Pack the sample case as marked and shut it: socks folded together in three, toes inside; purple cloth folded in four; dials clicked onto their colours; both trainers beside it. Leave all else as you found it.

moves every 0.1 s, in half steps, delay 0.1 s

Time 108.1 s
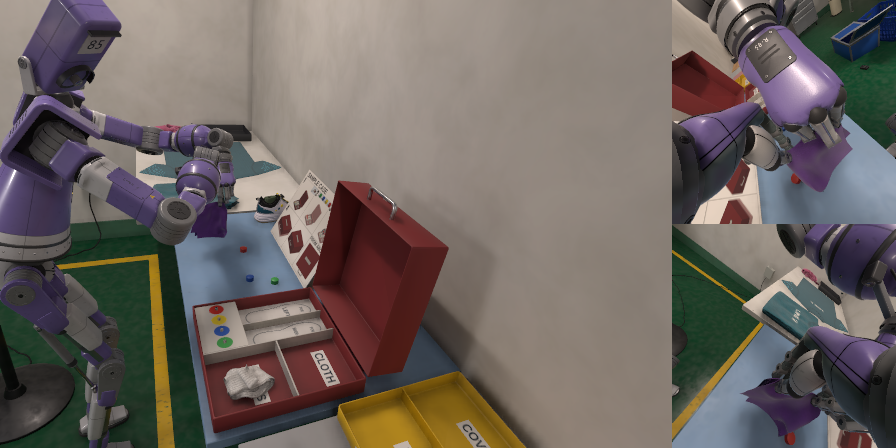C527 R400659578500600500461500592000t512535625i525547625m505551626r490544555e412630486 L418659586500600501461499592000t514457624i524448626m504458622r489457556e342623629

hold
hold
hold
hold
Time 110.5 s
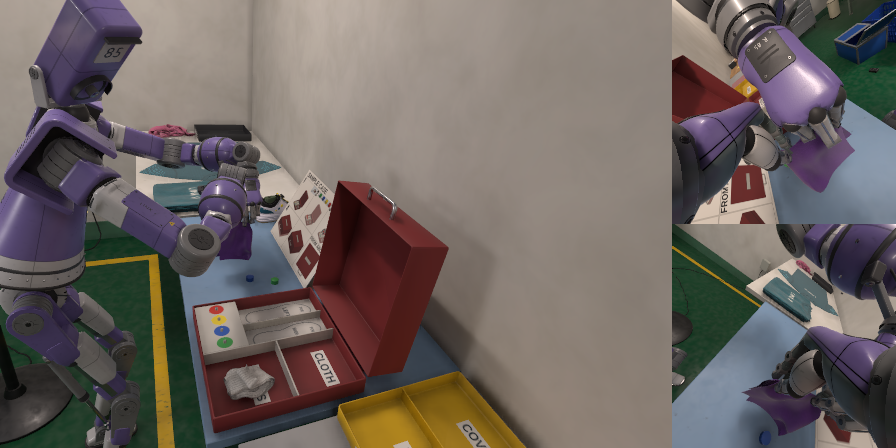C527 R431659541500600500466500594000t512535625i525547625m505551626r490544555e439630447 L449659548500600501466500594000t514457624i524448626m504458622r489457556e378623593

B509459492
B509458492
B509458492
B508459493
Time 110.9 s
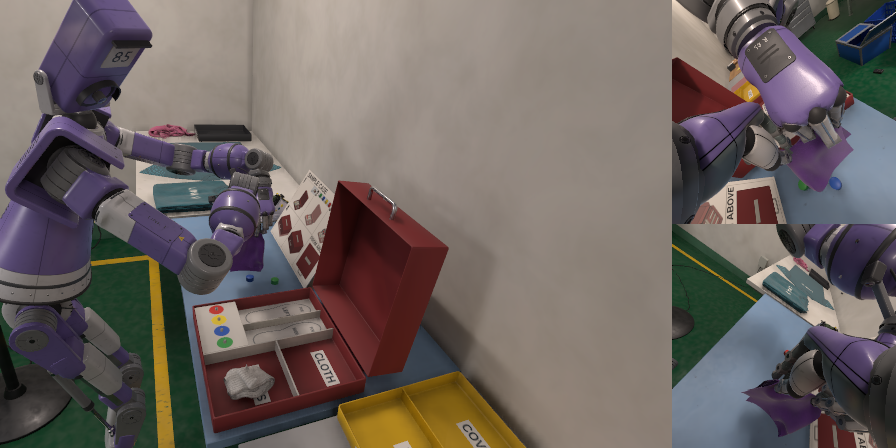C527 R444659525500600500468500595000t512535625i525547625m505551626r490544555e450630431 L462659532500600501468500595000t514457624i524448626m504458622r489457556e391623579

B508459493
B508460493
B508461493
B508462493
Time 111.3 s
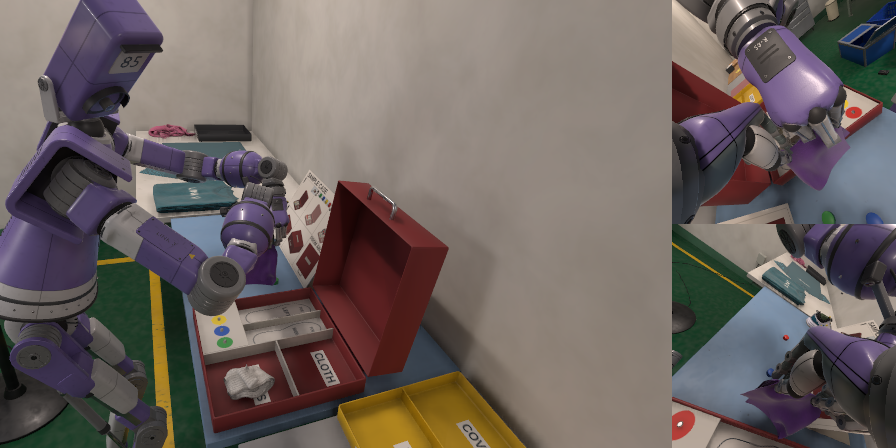C527 R455659510500600500470500595000t512535625i525547625m505551626r490544555e459630415 L474659516500600501470500595000t514457624i524448626m504458622r489457556e404623564

B508463493
B507463493
B507465493
B507466494
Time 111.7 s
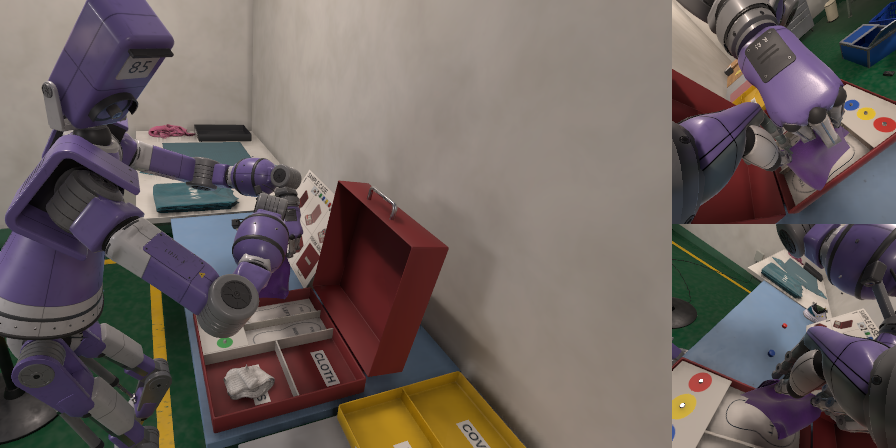C527 R466659495500600500472500596000t512535625i525547625m505551626r490544555e467630400 L484659501500600501472500596000t514457624i524448626m504458622r489457556e415623551

B507468494
B506470495
B505473495
B505475496
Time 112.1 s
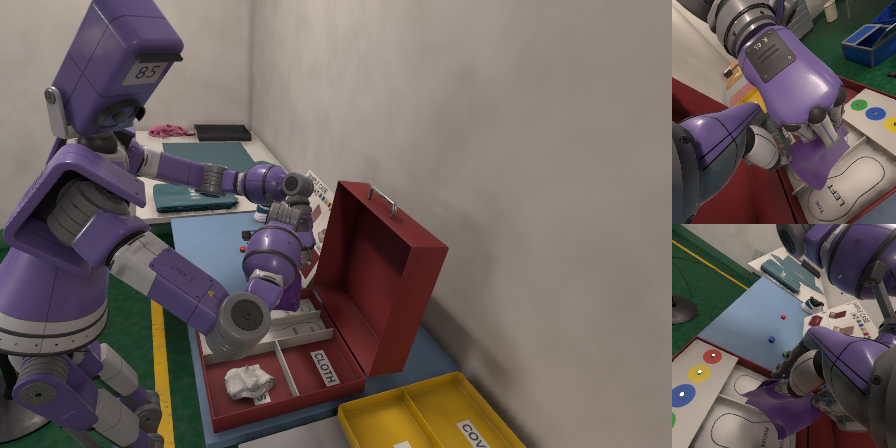C527 R474659483500600500474500596000t512535625i525547625m505551626r490544555e474630388 L493659488500600501474500596000t514457624i524448626m504458622r489457556e424623540

B505478496
B504481496
B503484497
B503486497
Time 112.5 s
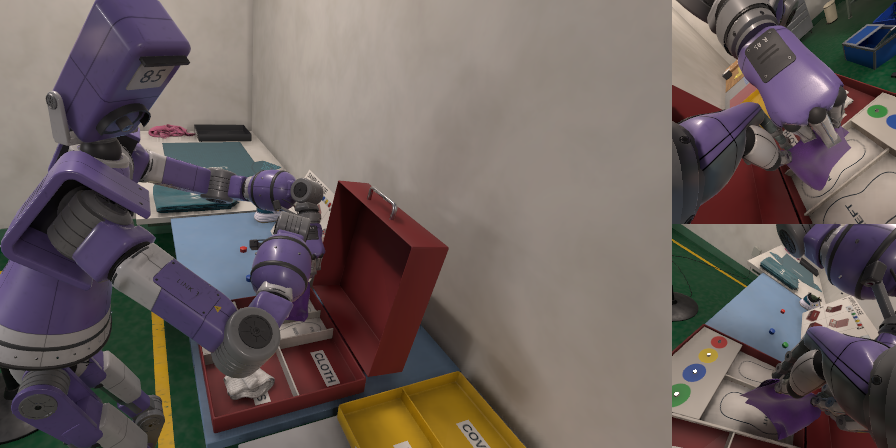C527 R480659474500600500475500597000t512535625i525547625m505551626r490544555e478630381 L499659479500600501475500597000t514457624i524448626m504458622r489457556e430623532

B503489498
B502491498
B501494499
hold
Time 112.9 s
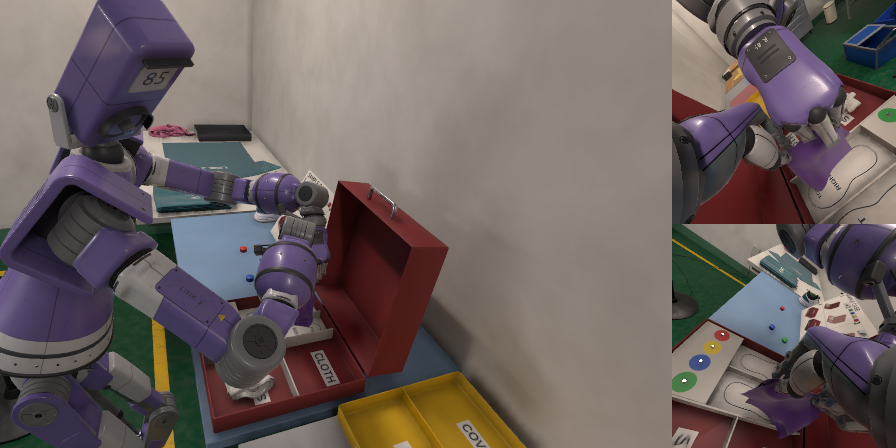C527 R483659470500600500475500597000t512535625i525547625m505551626r490544555e480630377 L501659475500600501475500597000t514457624i524448626m504458622r489457556e433623530

hold
hold
hold
hold
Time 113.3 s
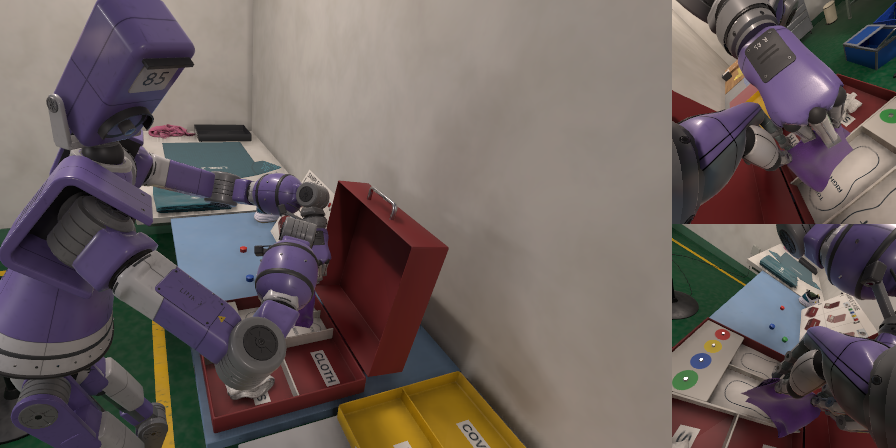C527 R483659470500600500475500597000t512535625i525547625m505551626r490544555e481630377 L501659475500600500475500597000t514457624i524448626m504458622r489457556e433623529

hold
hold
hold
hold
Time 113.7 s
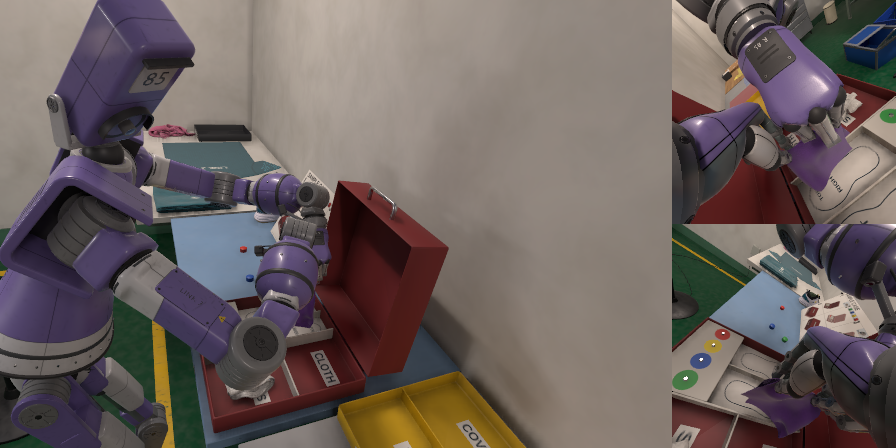C527 R483659470500600500475500597000t512535625i525547625m505551626r490544555e481630377 L502659475500600501475500597000t514457624i524448626m504458622r489457556e433623529

hold
hold
R512500478499498498500 L512500478499498498500
R527500450501494497500 L528500452501494497500
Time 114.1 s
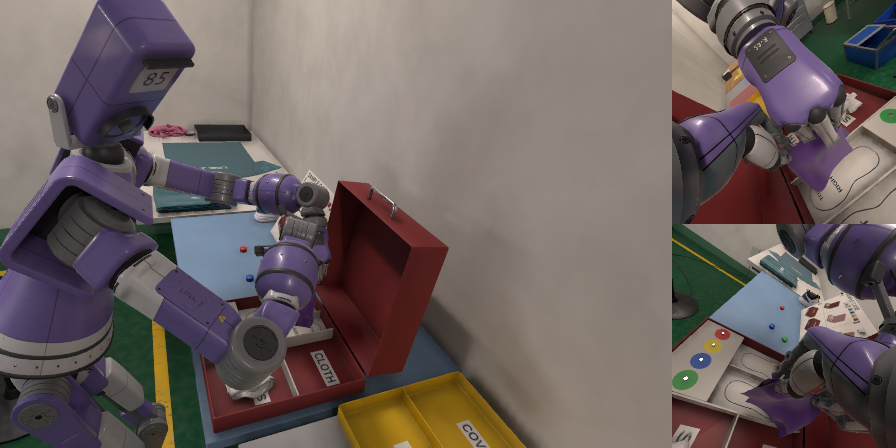C527 R483659469500600500475500597000t512535625i525547625m505551626r490544555e480629375 L502659475501600500475500597000t514457624i524448626m504458622r489457556e434623528

R542500424503492497500 L541500427503492497500
R551500409502490495500 L549500410502490495500
R553500404502490495500 L552498407501488493500
R553498404502490495500 L553498409501488493500
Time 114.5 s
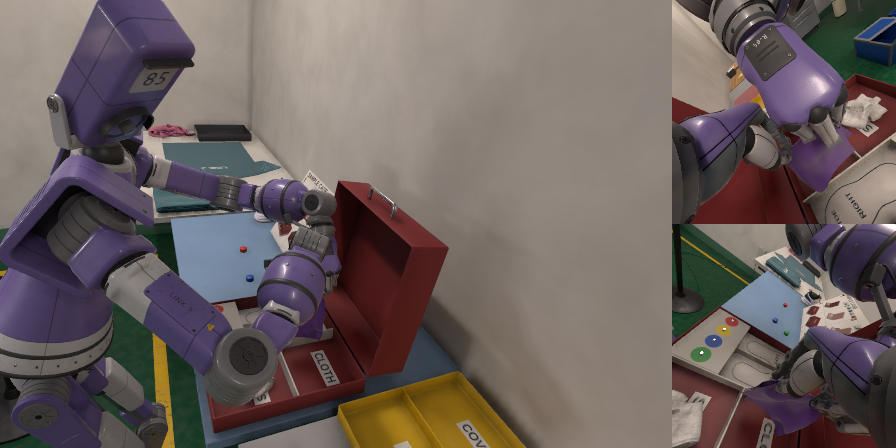C527 R491659456503600501470500595000t512535625i525547625m505551626r490544555e478626365 L509659461503600501470499595000t514457624i524448626m504458622r489457556e440622519

R555502403501488493500 L552504407501488493500e539480421
R553508404501488493500 L549514406501490493500e537468424
R544532419 L539536423502492495500e529472434
R532554437499496498500 L529558445500496496500e518486445
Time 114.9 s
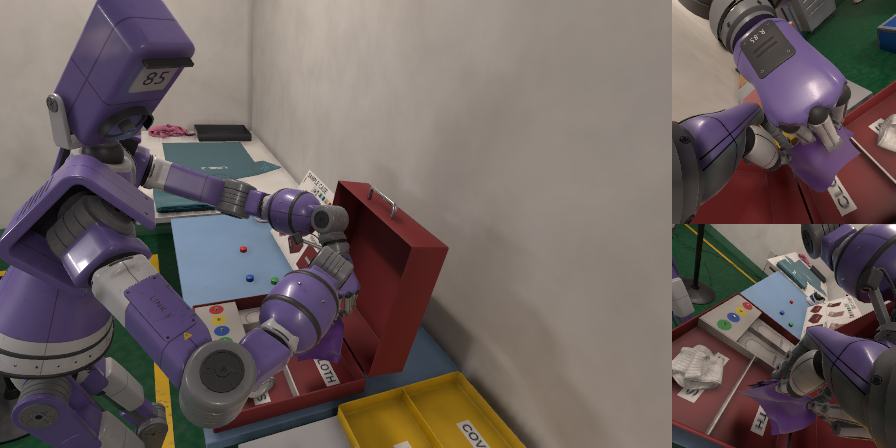C527 R504660434508600504462500592000t512535625i525547625m505551626r490544555e471620349 L521661440507600503462500593000t514457624i524448626m504458622r489457556e450616499

R518572464495498498500 L515574474496498495500e503506471
R506580489491500495500 L505580496489500494500e493522499
R490578524482500492500 L490576528481500491500e477538544
R479572548474500489500 L479570554473500487500e459556573
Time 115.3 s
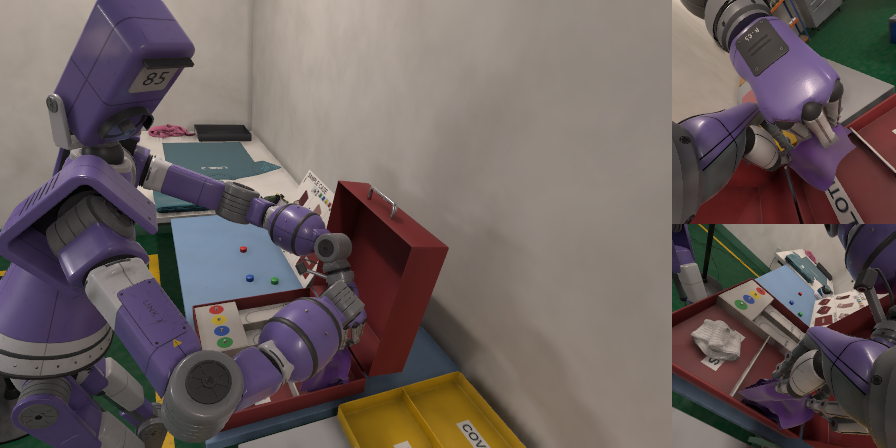C527 R507675427510600500461504592000t512535625i525547625m505551626r490544555e470625350 L524676435510600499461505592000t514457624i524448626m504458622r489457556e449620498

R473564565471500488500 L474566567471500488500
R471560566476500488500 L473564565475500491500
R473556561478500490500 L474558558479500491500
R477550555481500491500 L477550553481500491500
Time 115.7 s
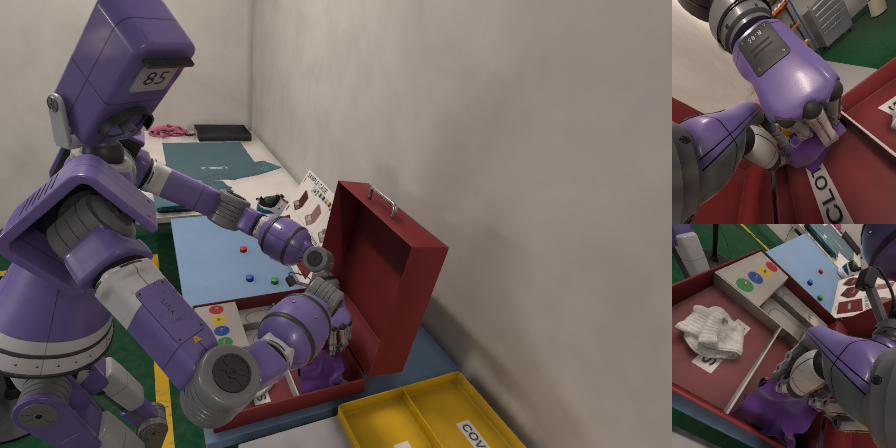C527 R501689439517597481462524589000t512535625i525547625m505550626r490544555e474632364 L519689447517597481462525589000t514457624i524448626m504458622r489457556e438633510

R480542550483500490500 L479544548482500492500
R482534540486500493500 L484534539484500494500
R490520522491500495500 L490520524
R497506508
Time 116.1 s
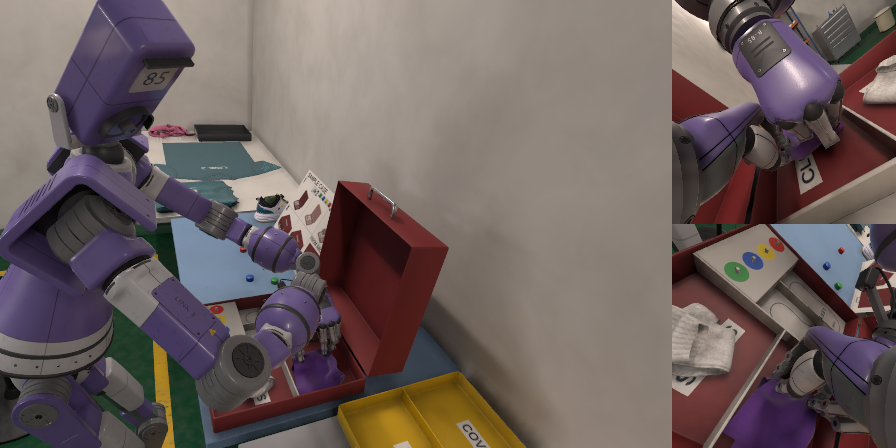C527 R498697448522593470464537586000t512535625i525547625m505550626r490544555e475637375 L515697456523592469464537585000t514457624i524448626m504458622r489457556e431641512

hold
hold
hold
R499500503t505524491i496494497m500490494r500499501 L499500503t503483493i497511496m501502499r500500501
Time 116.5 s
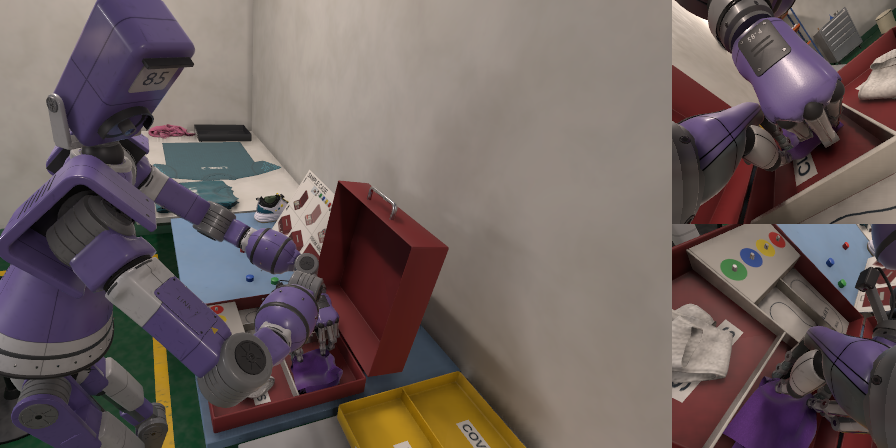C527 R498697449523592469464537585000t512535625i525547625m505550626r490544555e475637375 L515697456523592469464537585000t514457624i524448626m504458622r489457556e431641512

R497500503t504511495i498503500m501501497r500498504 Lt502496497i499500499m501493501r501501504
R498500505t503495498i501516501m502515499r500499506 L498498505t501513500i500487499m502479503r500500507
R496496506t503487500i501519501m502520500r500498508 L498496505t500520501i500482499m501474503r500502508
R496480510t501484501i500519500m501518501r500498507 L496486510t499523502i500482499m501477502r500502506
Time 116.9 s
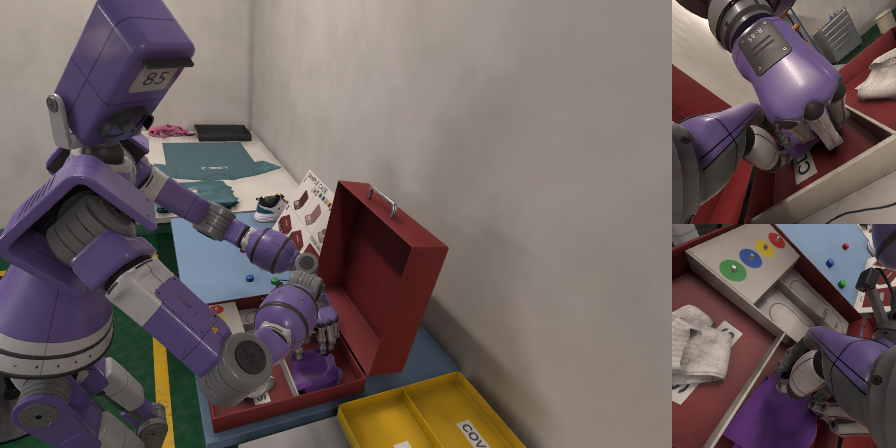C527 R497697449523592469464537586009t515535623i525558626m506559625r490542560e475637376 L515697457523592469464537585005t516462623i524441626m505444624r490458561e431641513

R495462515t500491501i499510499m500508500 L493472514t500511501i500491500m501489501
R499450513 L492450518t500503500i500498500m501497500e493478546
R502450506 L491432521r500500501
R508462499504512500500 L488418524
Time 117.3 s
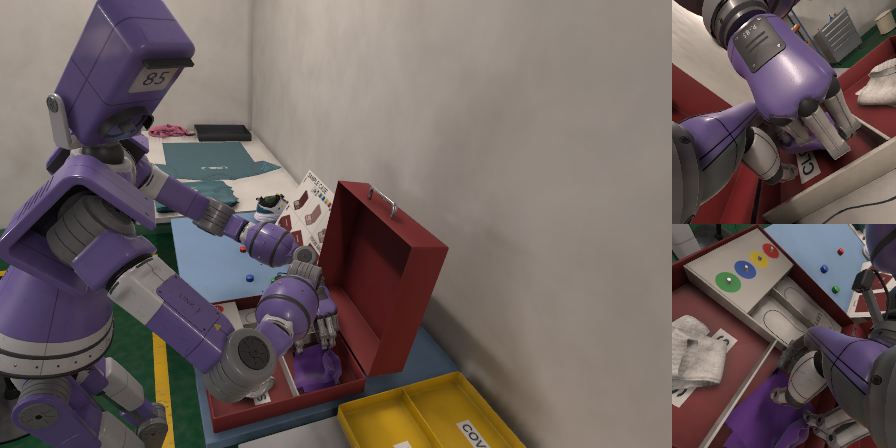C527 R497689452523592469464537585034t515522624i524571625m506572625r490540566e477635377 L514689460523592469464537585035t515478624i524428625m506428625r490460566e429637522

R508482499510526502500 L482416525501498502500
R507494497512534502500 L472426527502492504500
R507496497512534502500 L461448527503484507500
R507498497513534501500 L450464532505476511500e461456566
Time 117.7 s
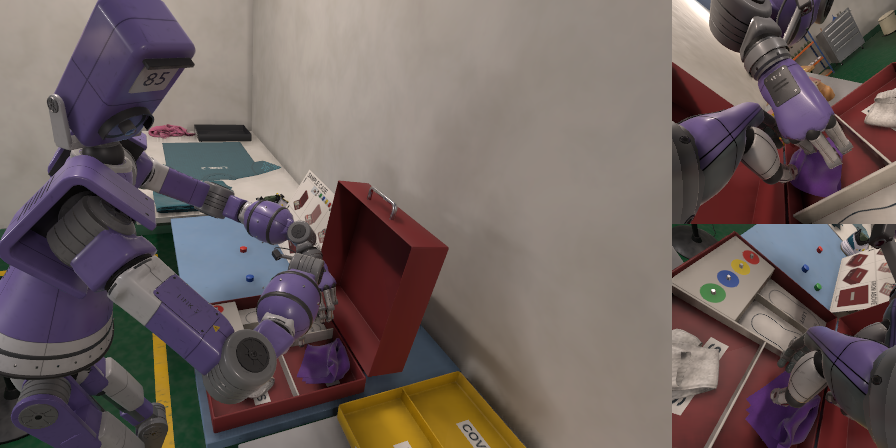C527 R498685451517594472480531593034t515522625i524571625m506572625r490540566e476635373 L509674465523593472460535584035t515478624i524429625m507428625r490460566e424629534

R509498496513534499500 L443474535505472513500
R511498495513534499500 L437480535506470515500
R520500490512538502500 L430482536506470515500i501508499
R528504484513542505500 L425482538506472515500i502521499
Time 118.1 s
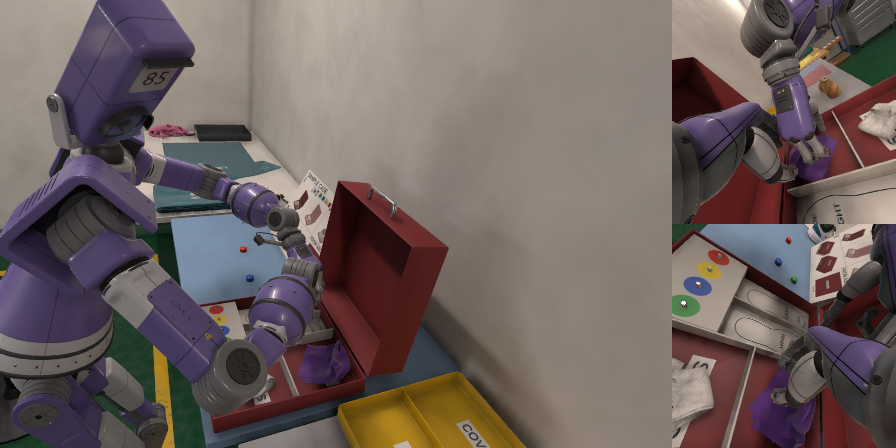C527 R497684453514597478500522597034t515522625i524571625m506572625r490540566e472637369 L499668472520596481439527574046t515478624i521406625m507428625r490460566e415621545

R534504482515546509500 L418484538506474515500i504534500
R522502491516544513500e488502481 L422484532505474513500
R511502495515540509500 L435484536507472512500i500502500
R512500497515538505500 L436484538508470514500i500495501
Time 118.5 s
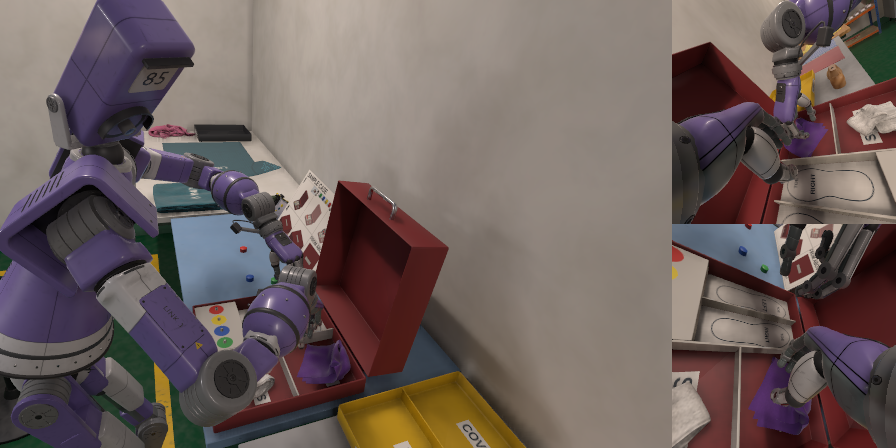C527 R502685450506599484528514595034t515522625i524572625m506572625r490540566e469638364 L483664480513599489422517560031t515478624i524435624m507428625r490460566e402618553

R509500496513536501500 L437482537508470514500
R509500496513534501500 L437482537508470514500i500497500
R509500496513534501500 L438484534508470514500
R509500496513534501500 L446486531505474513500
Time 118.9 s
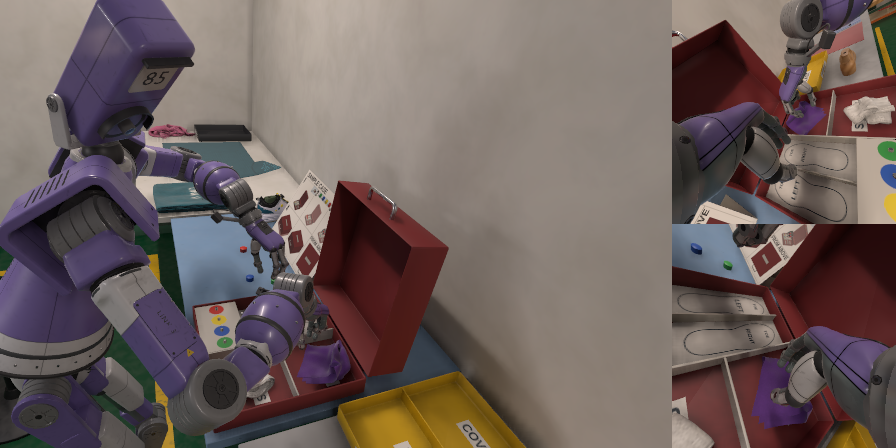C527 R504685450501600493551505586034t515522625i524572625m506572625r490540566e465641362 L469661488506600497410507542034t515478624i524429625m507428625r490460566e393615557

R509500496511534500500 L455488527505478511500
R506500498506522500500 L474494515503486507500
R502500499
L500500500
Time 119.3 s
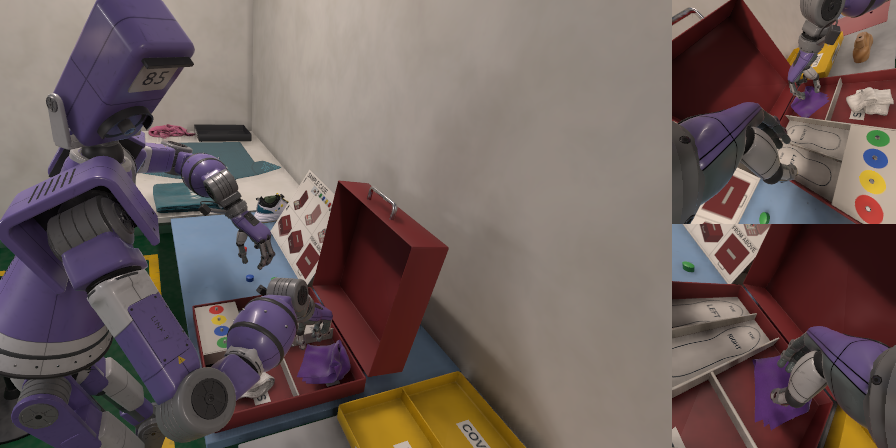C527 R505685450500600500567500574034t515522625i524572625m506572625r490540566e463643361 L461659493500600500404500529034t515478624i524429625m507428625r490460566e389613558

hold
hold
R513514499t500497500i500502500m500503500
R525530498t500492500i500508500m500508500
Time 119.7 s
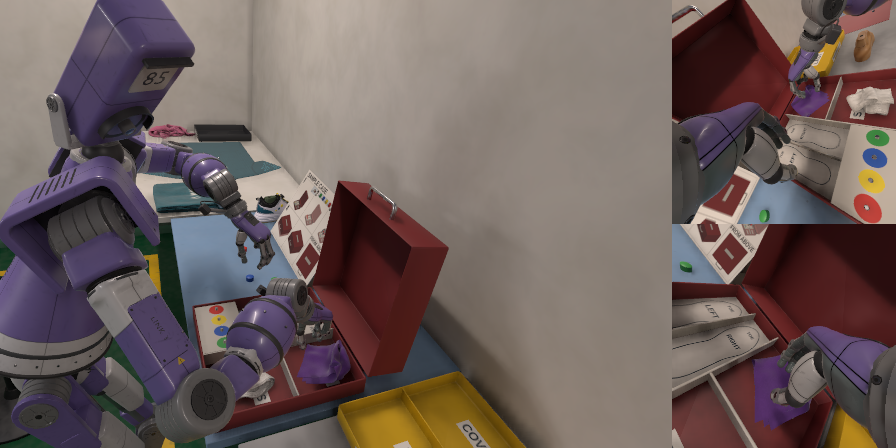C527 R505685449500600500567500574034t515522625i524572625m506572625r490540566e463643361 L461659493500600500404500529034t515478624i524429625m507428625r490460566e389613558

R532540500
R530540498
R521536498
R508530499
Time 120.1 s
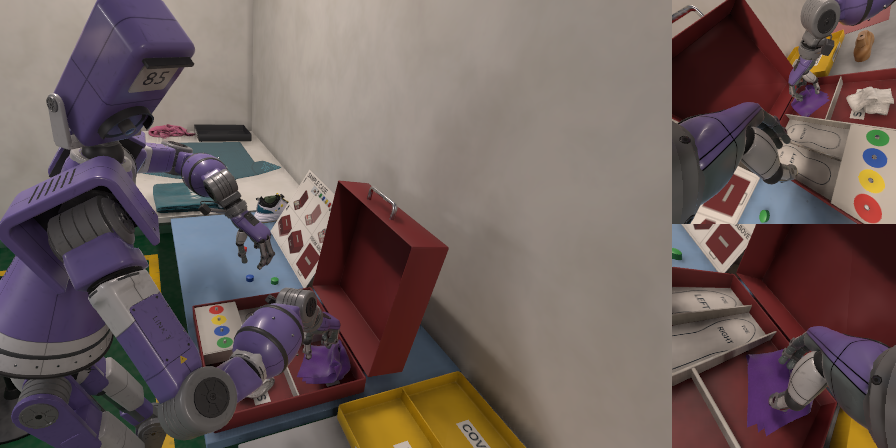C527 R511692449500600500567500574049t515515625i524579625m506579625r490540566e463644363 L461659493500600500404500530034t515478624i524429625m507428625r490460566e389613558

R502528499
R500528500
R500528500
R500526500
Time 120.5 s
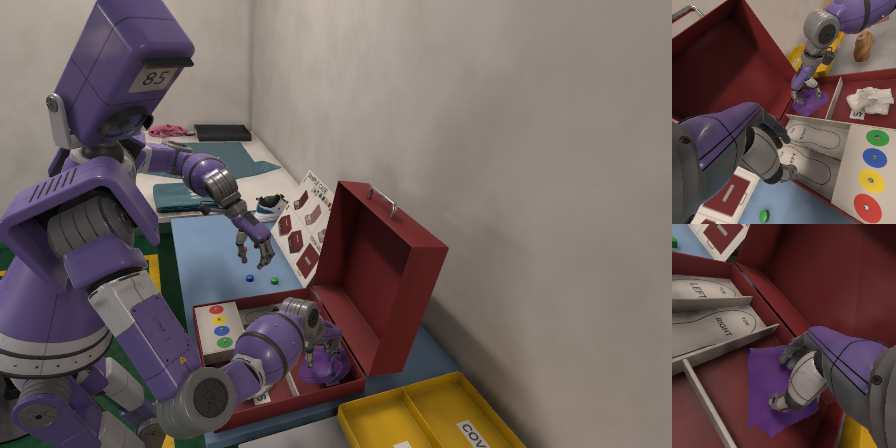C527 R512699449500600500567500574050t515515625i524579625m506579625r490540566e461646365 L461659493500600500404500530034t515478624i524429625m507428625r490460566e389613558

R500516500
hold
hold
R500502500500498500500
R497502497500490500500
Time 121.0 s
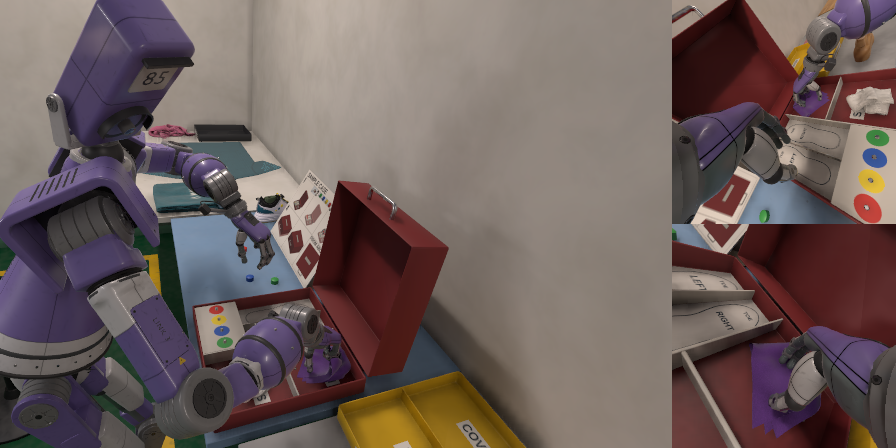C527 R512701449500600500567500574050t515514624i524579625m506579625r490540566e461647365 L461659493500600500404500530034t515478624i524429625m507428625r490460566e389613558

R493502494500480500500
R492502492500474500500
R494502492500472500500t500499500
R494502492500472500500
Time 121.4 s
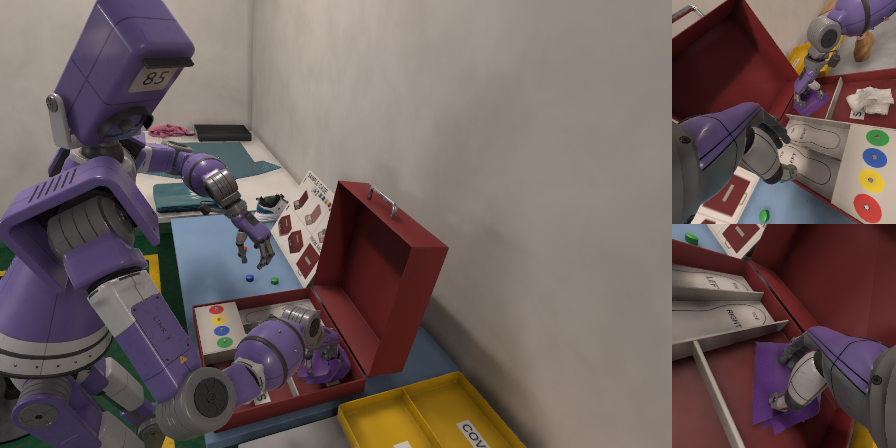C527 R511701448500600500555500583049t515515624i524579625m506579625r490540566e463643363 L461659493500600500404500530034t515478624i524429625m507428625r490460566e389613558

R492502492501474502500t500498500
R492502492501474502500
R492502492500474500500t499497500
R494502492500474500500
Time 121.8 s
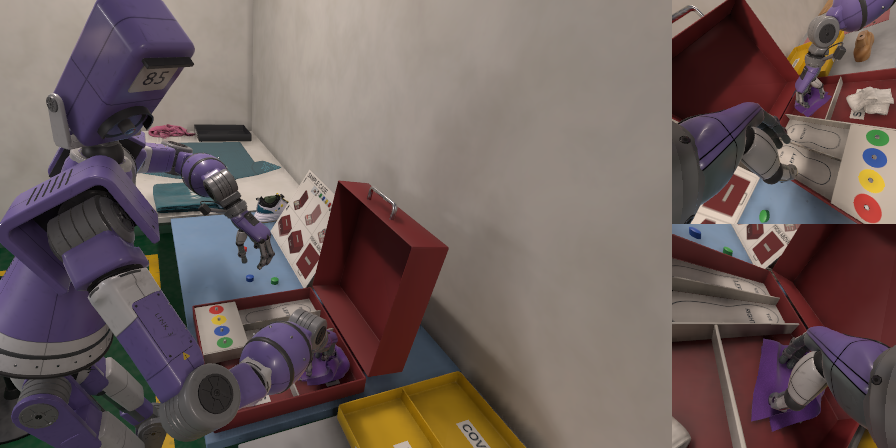C527 R509702447500600500538500593049t516516624i524579625m506579625r490540566e465640361 L461659493500600500404500530034t515478624i524429625m507428625r490460566e389613558

R492502492500474500500t499497500
R496502495500484500500t499497500
hold
Ri500500501m500500501
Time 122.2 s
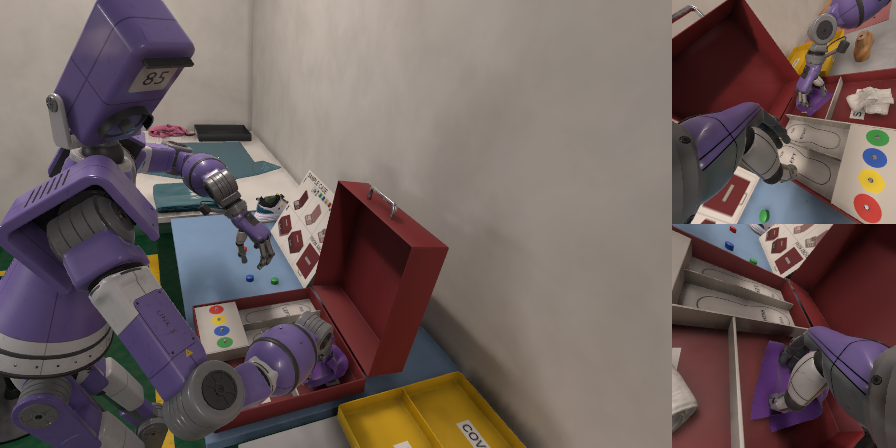C527 R508702446500600500524500597050t515514624i524580625m506579625r490540566e466638360 L461659493500600500404500530034t515478624i524429625m507428625r490460566e389613558

hold
hold
hold
Ri500499500
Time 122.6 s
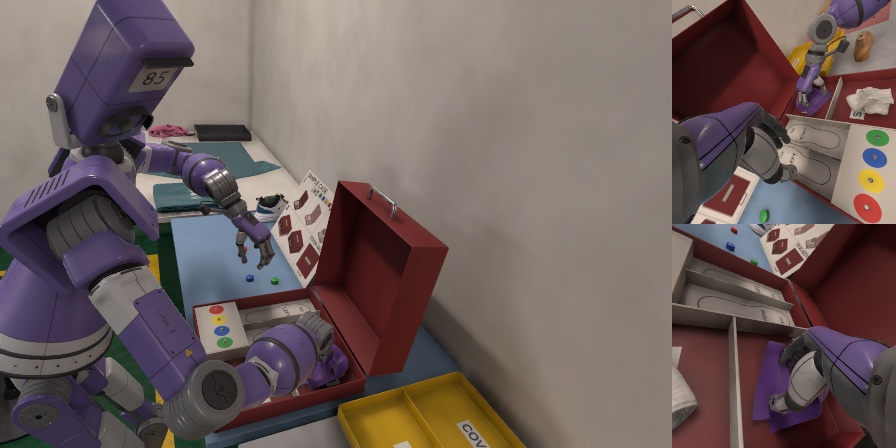C527 R509701446500600500524500597052t515513624i524579626m506579626r490540566e466638360 L461659493500600500404500530034t515478624i524429625m507428625r490460566e389613558

hold
R500490500500500500500t500505501i500494500m500494500
R500470500t500511500i500489499m500489499
R500448500t500512500i500487500m500487500
R497436499t500512500i500494500m500494500
R490434491501504502500t500504500i500495500m500495500
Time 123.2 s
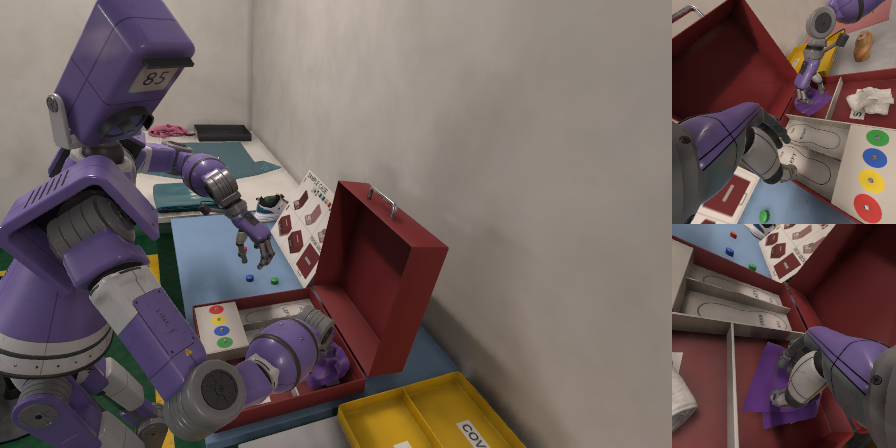C527 R508694445501600500524500597029t515524625i524567626m506567626r490540566e468635358 L461659493500600500404500530034t515478624i524429625m507428625r490460566e389613558

R477440477501514502500t500504500
R462446460501524502500t500506498i499495499m500495499r500500499 L500500500
R448454444500530500500t500502500i500499500m500499500r500501500
R444460439500534500500i500501500m500501500
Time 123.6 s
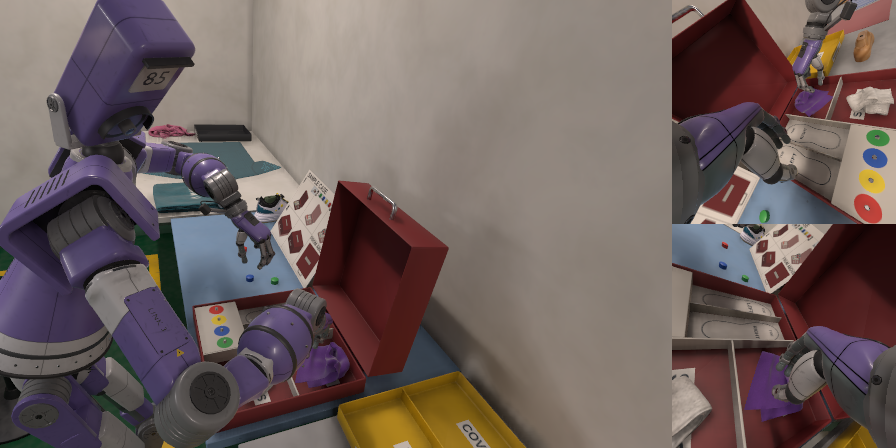C527 R503682439500600500536500593017t515531624i523563625m506563625r490540566e463629346 L461659493500600500404500530034t515478624i524429625m507428625r490460566e389613558

R450470447501530502500
R463480463501520502500
R482490484501510502500r500499500
hold
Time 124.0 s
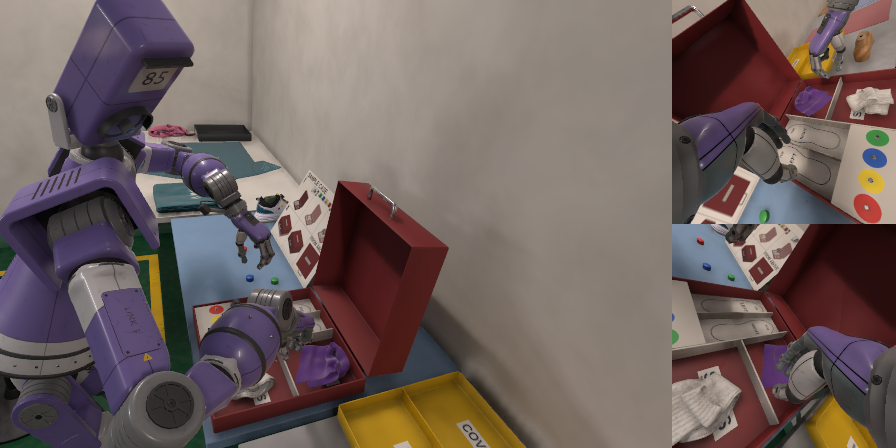C527 R493676429500600501552499585020t515529625i524564625m506564625r490541566e458622337 L461659493500600500404500530034t515478624i524429625m507428625r490460566e389613558

hold
hold
hold
R506508515499514498500t500498500i500502500m500502500
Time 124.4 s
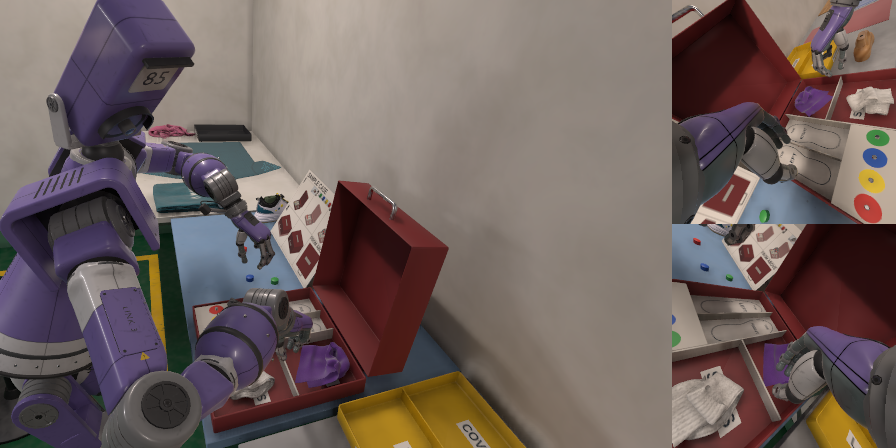C527 R493676429500600501553499585020t515529625i524564625m506564625r490540566e458622337 L461659493500600500404500530034t515478624i524429625m507428625r490460566e389613558

R513514531499530498500t500493500i500507500m500507500
R515516541500538500500
R515516541501540497500i500504500
R515518541501540497500
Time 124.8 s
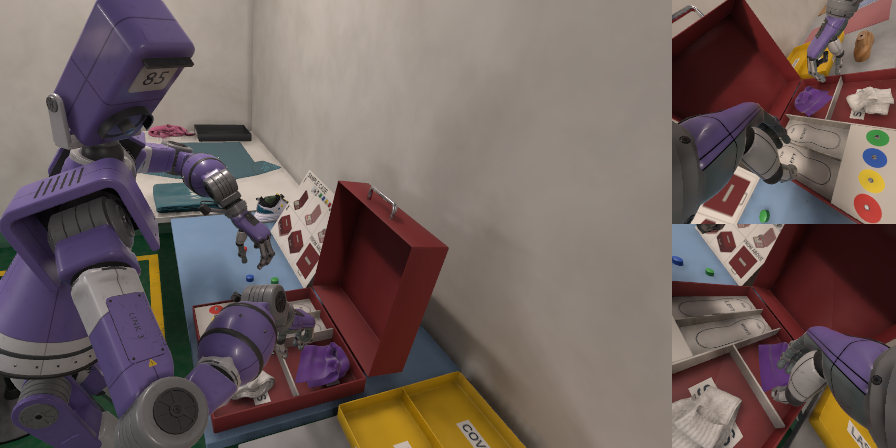C527 R496678436500600501569499572033t515523625i524571625m506571625r490540566e458634346 L461659493500600500404500530034t515478624i524429625m507428625r490460566e389613558

R513518542501538497500
R513516542501538497500
R515518541500538496500
R515518541500538496500e500544574
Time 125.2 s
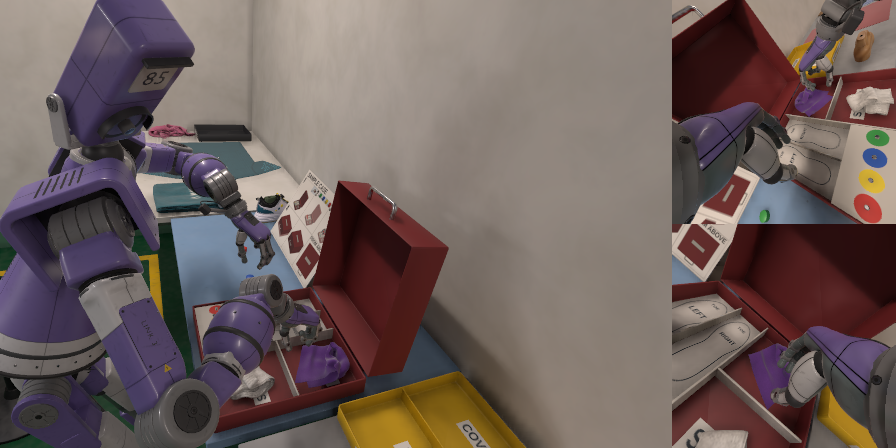C527 R499682444502600502586497550034t515523625i524571625m506571625r490540566e458646360 L461659493500600500404500530034t515478624i524429625m507428625r490460566e389613558

R513518542501540497500e502540577
R513516542499538498500e497534577
R515516541499538498500e495530580
R514518540501540497500e493526577
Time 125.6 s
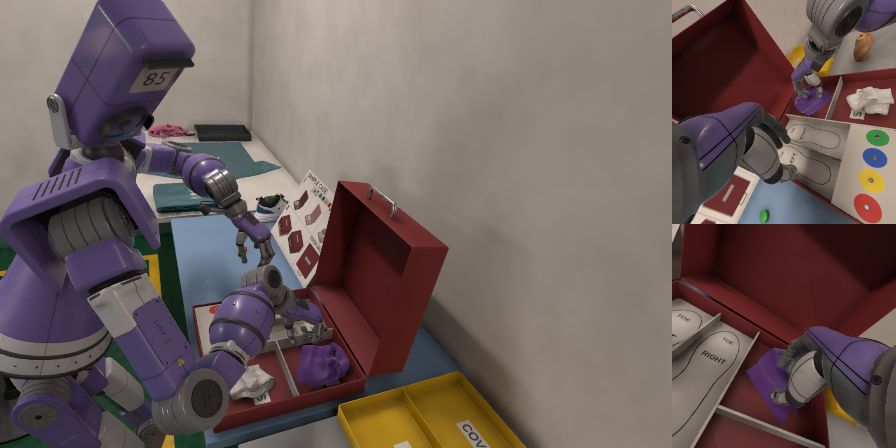C527 R502686453504600501597496524034t515523625i524571625m506571625r490540566e457654376 L461658493500600500404500530034t515478624i524429625m507428625r490460566e389613558

R512526534501536497500
R509536527501526497500
R505548517499514498500
R501554508
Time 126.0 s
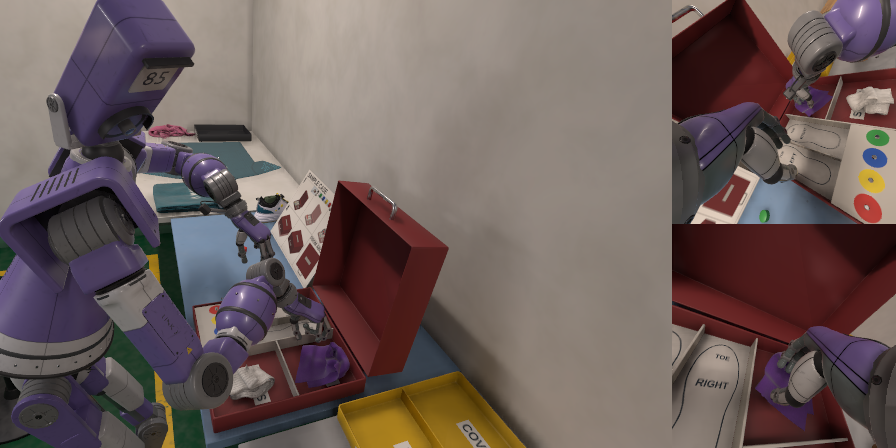C527 R504692459505600501600495501034t515522625i524571625m506571625r490540566e455658387 L461659493500600500404500530034t515478624i524429625m507428625r490460566e389613558

R502550504
R500538500
R500528500
R500514500
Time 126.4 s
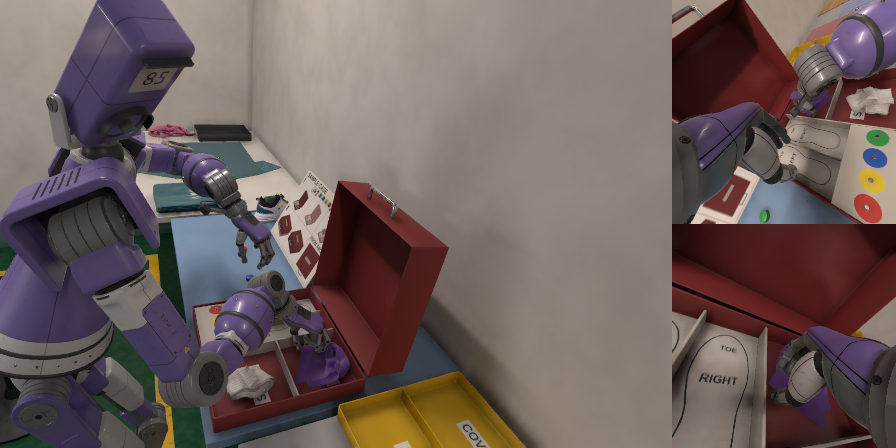C527 R504701460505600500600495500034t515522625i524571625m506571625r490540566e453659388 L461659493500600500404500530034t515478624i524429625m507428625r490460566e389613558

hold
hold
Rt501500500
Rt502500500
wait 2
Rt501504500i500496500m500496500
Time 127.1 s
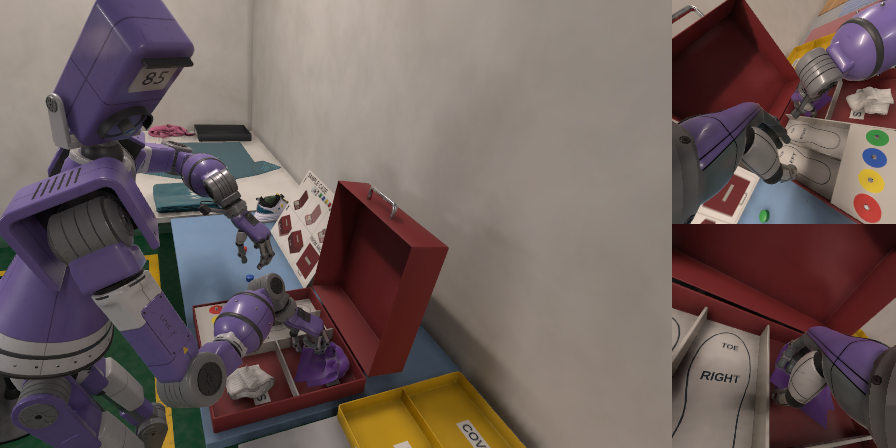C527 R505702460505600501600495500034t514522624i524571625m506571625r490540566e453659388 L461659493500600500404500530034t515478624i524429625m507428625r490460566e389613558

R502504499i500495500m500495500
R504504498t501505500i500495500m500495500
R508504499t501505500i500495500m500495500
R510504498t501506500i500495500m500495500
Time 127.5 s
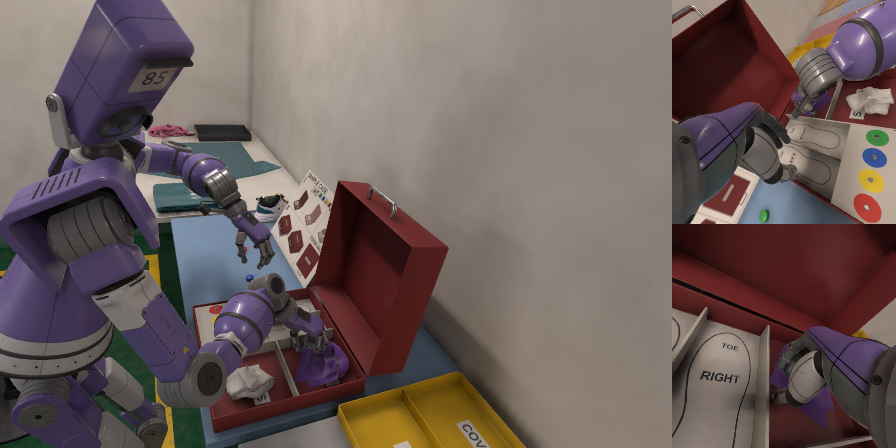C527 R505702460505600501600495501029t514522625i524565625m506565625r490540566e453659388 L461659493500600500404500530034t515478624i524429625m507428625r490460566e389613558

R510504498i500495500m500495500
R512504497t501509499i500495500m500495500
R513504499t501510499i500494500m500495500
R513504499t501510499i500494500m500495500
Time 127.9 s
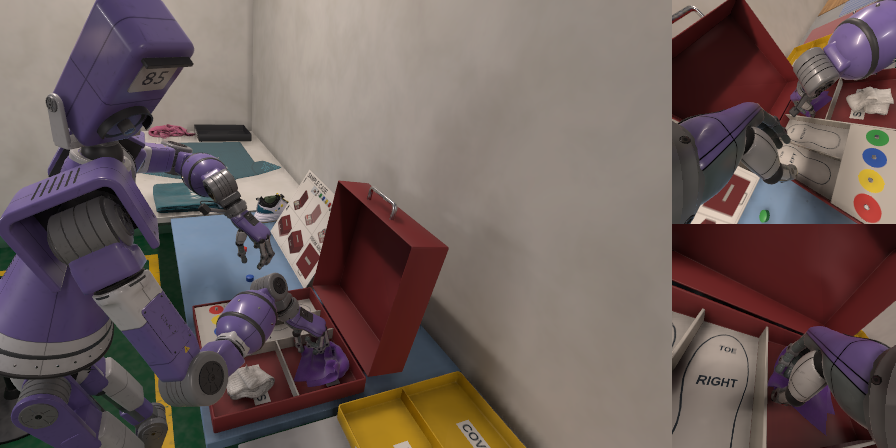C527 R507702460505600500600495501020t514524625i524559626m506559625r490540566e454658388 L461659493500600500404500530034t515478624i524429625m507428625r490460566e389613558

R510502498i500494500m500495500
R510502498t501508500i500494500m500495500
R510504498t500508500i500493500m500495500
Rt500504499i500493498m500495500
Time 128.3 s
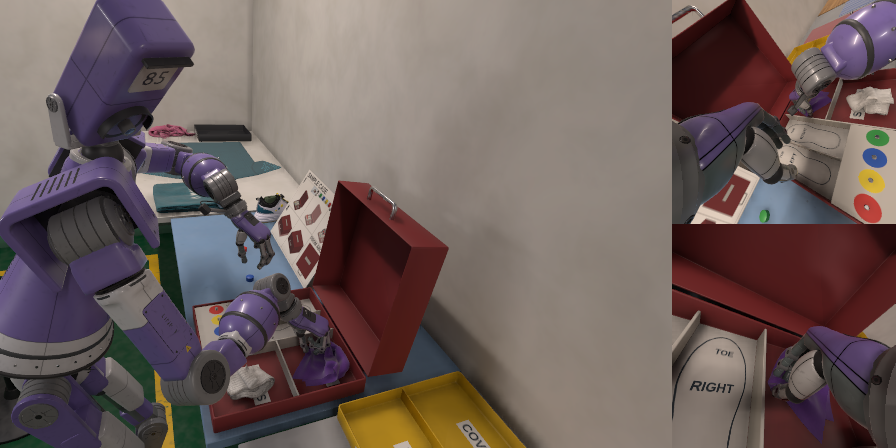C527 R508701460505600500600495500011t515528626i524553626m506553626r490540566e454658389 L461658493500600500404500530034t515478624i524429625m507428625r490460566e389613558

Rm500494499
Rt501514497i499497499m500497498
Rt502522495i499498499m499495497r500501498
Rt503530491i498495498m499493495r500500497
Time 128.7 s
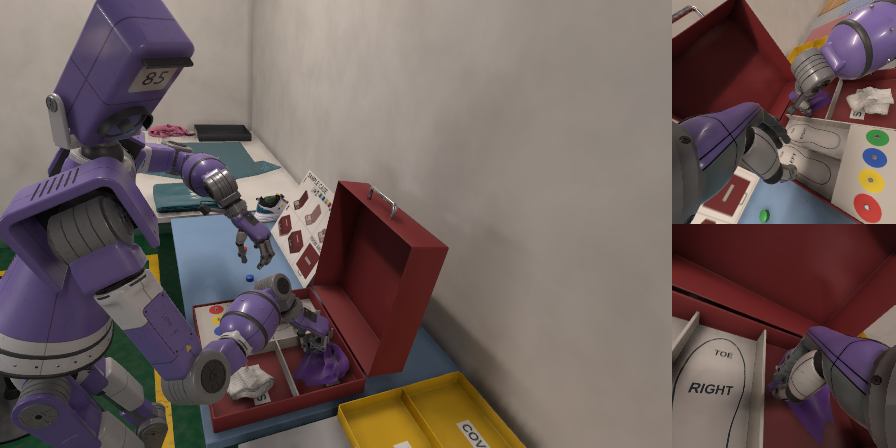C527 R508702460505600500600495500001t515531625i523545624m506549624r490540566e454658389 L461659493500600500404500530034t515478624i524429625m507428625r490460566e389613558

Rt502527490i497493496m499492495r500500497
Ri496491496m499493496r500500497
Rr500500497
R500498500r500500497
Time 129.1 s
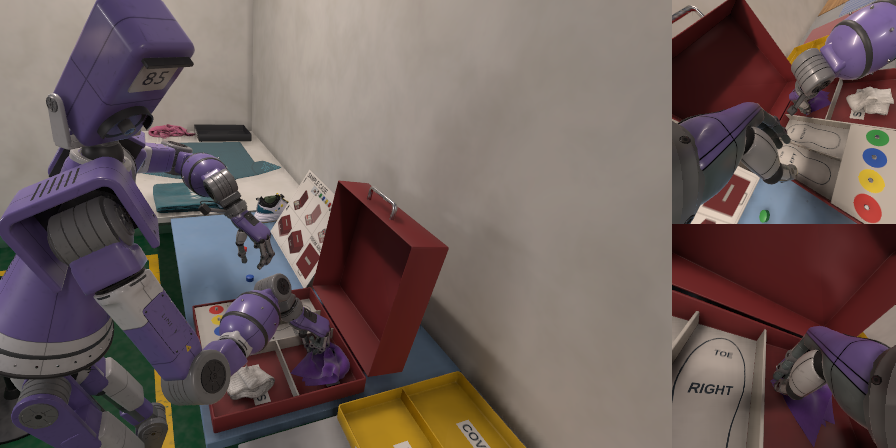C527 R508702460505600500600495500000t514536624i522548625m505547623r490540561e454658389 L461659493500600500404500530034t515478624i524429625m507428625r490460566e389613558

R499488498i498489495r500500497
R500476496500498500500r500501497
R493476494498486501500
R484486494499474503500r500501498
